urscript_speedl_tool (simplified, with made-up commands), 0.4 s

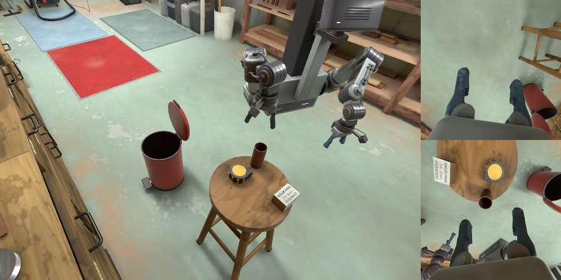R 183 502 570, 0 100 0, -95 0 32, 71. L 575 720 687, 0 100 0, -95 0 -32, 72. Base. Camera 1381, 2 72 69, 100 -3 0

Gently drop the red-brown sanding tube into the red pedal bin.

right: speedl(in_tool([0.000, 0.000, 0.000, 0.00, 0.00, 0.00]), a=5)
right: rq_move(3)
left: speedl(in_tool([0.000, 0.000, 0.000, 0.00, 0.00, 0.00]), a=5)
left: rq_move(0)
set_base([0.045, 0.020, 0.000])
